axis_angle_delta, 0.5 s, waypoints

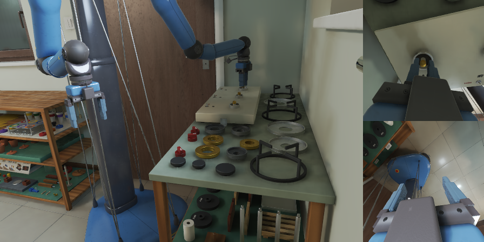R 215 -220 129, 0 0 -100, 0 -100 0, 94. L 212 699 86, 0 0 -100, 11 -99 0, 24. Base. Camera 1044 -543 384, -70 63 -32, 68 73 -7

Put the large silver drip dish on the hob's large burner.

right position: 0.0 0.0 0.0
left position: 4.7 -1.9 2.3; rotation: 0.03 0.00 -1.00 4.5
base: 0.0 0.0 0.0
